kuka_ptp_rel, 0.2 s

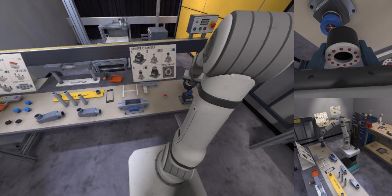R joints 31 8 116 -1 37 1, 482 -253 139, 27 -17 -95, 53 85 0, 58. Torso joints 348. Base. Head -10 48. Camera 1 136 597, 66 -12 -74, -17 -98 0

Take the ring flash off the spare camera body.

PTP_REL {A1 -3.61, A2 3.01, A3 -4.16, A4 0.60, A5 1.41, A6 -0.51}
GRIP(48.6)
